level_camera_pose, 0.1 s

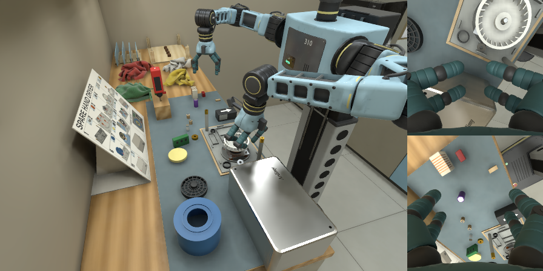R 2 395 1006, 0 100 0, 97 0 -25, 90, tips 18 -53 131, 19 53 131, -19 53 131, -19 -53 131. L 112 447 525, -9 99 10, 77 1 64, 24, tips 19 20 110, 19 -20 109, -19 -20 109, -19 20 109. Base. Camera 1440, -2 62 79, 100 3 0
R500599501500600500597500475090t500500500i500500500m500500500r500500500 L528612381491599510577501564024t500500500i500500500m500500500r500500500 B500500500

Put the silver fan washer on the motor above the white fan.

R500599502500600500597500475091t500499500i500501500r500499500 L528614382495599513593500536024
